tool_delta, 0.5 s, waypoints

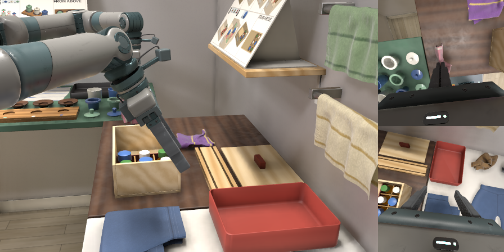R -22 340 734, 49 87 9, 19 0 -98, 90. L -207 391 1412, 0 100 0, 18 0 -98, 2. Base. Camera 532, 0 35 94, 100 0 0

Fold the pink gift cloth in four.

R500500500500500498500 L501490501500500501498 B500500500
